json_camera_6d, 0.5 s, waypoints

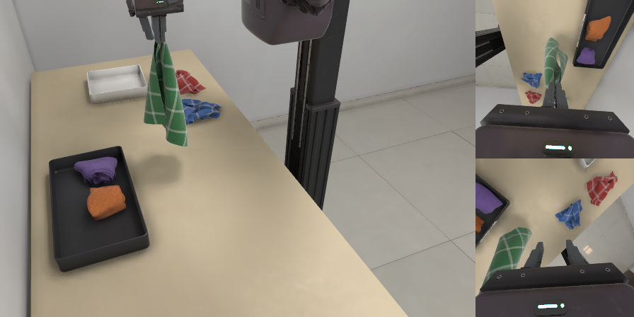R -250 -380 1216, 12 68 73, 30 -72 62, 45. L -194 -302 1014, -10 63 77, -93 22 -30, 2. Base. Camera 803, 0 -80 -60
{"right": {"position": [-0.250, -0.380, 1.216], "rotation": [-0.945, -0.142, 0.294, 0.302, -0.723, 0.621], "gripper": 0.045}, "left": {"position": [-0.194, -0.302, 1.014], "rotation": [0.363, 0.745, -0.560, -0.926, 0.223, -0.303], "gripper": 0.002}, "base": [0.000, 0.000, 0.000]}

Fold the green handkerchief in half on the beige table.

{"right": {"position": [-0.245, -0.367, 1.238], "rotation": [-0.819, -0.170, 0.548, 0.545, -0.528, 0.651], "gripper": 0.045}, "left": {"position": [-0.195, -0.304, 1.016], "rotation": [0.363, 0.743, -0.562, -0.926, 0.224, -0.303], "gripper": 0.003}, "base": [0.000, 0.000, 0.000]}
